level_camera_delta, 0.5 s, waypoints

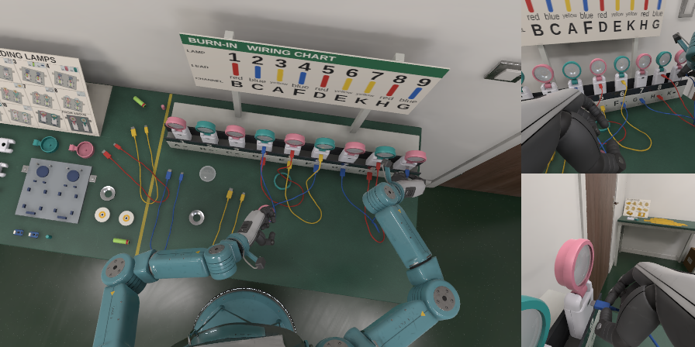R 451 1225 302, 13 81 58, 97 1 -23, 1, tips 17 36 106, 19 57 108, 6 46 62. L 47 1168 134, 61 79 -4, -5 0 -100, 12, tips 17 -28 106, 18 -66 108, 6 -43 74. Base. Camera 1357, 1 97 24, 100 -1 0

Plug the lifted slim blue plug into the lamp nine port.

R501500503500500500499t503520488i504481487m500500500 L500500500501499500501t500500500i500500500m499500500 B500500500
